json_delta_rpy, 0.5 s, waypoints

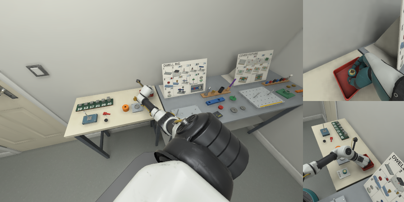R 552 -533 22, 50 2 -87, 4 -100 0, 18, tips 15 24 124, 15 69 125, 6 45 65, -10 42 57, -22 41 52. Base. Head -47 49. Camera 45 -63 694, 44 -48 -76, -74 -68 0

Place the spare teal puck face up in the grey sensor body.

{"arm": {"position": {"x": -15.0, "y": 7.2, "z": 36.2}, "grip": 0.28, "thumb": {"thumb_x": 0.0, "thumb_y": -7.3, "thumb_z": 0.0}, "index": {"index_x": 0.0, "index_y": 6.9, "index_z": 0.1}, "middle": {"middle_x": 0.0, "middle_y": -1.0, "middle_z": 8.5}, "ring": {"ring_x": 0.1, "ring_y": -0.5, "ring_z": 6.6}, "little": {"little_x": 1.0, "little_y": -1.0, "little_z": 5.3}}, "base": {"forward": 0.0, "left": -0.1, "turn_left": 0.1}}
